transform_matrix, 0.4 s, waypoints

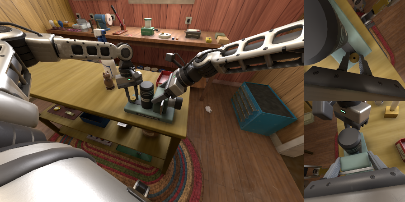R 417 164 1011, -11 67 -73, 99 16 0, 79. L 396 286 952, -14 -15 -98, -74 67 0, 28. Base. Head 27 45. Camera 112 37 1295, 63 32 -70, 45 -89 0
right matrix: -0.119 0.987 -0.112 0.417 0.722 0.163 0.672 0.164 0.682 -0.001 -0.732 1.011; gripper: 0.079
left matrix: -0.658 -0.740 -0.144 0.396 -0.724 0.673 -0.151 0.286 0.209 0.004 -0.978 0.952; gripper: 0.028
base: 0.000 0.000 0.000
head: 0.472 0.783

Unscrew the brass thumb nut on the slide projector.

right matrix: -0.119 0.987 -0.110 0.419 0.722 0.162 0.673 0.165 0.682 0.001 -0.731 1.011; gripper: 0.072
left matrix: -0.052 -0.999 -0.009 0.396 -0.978 0.053 -0.203 0.287 0.203 -0.002 -0.979 0.952; gripper: 0.026
head: 0.471 0.780
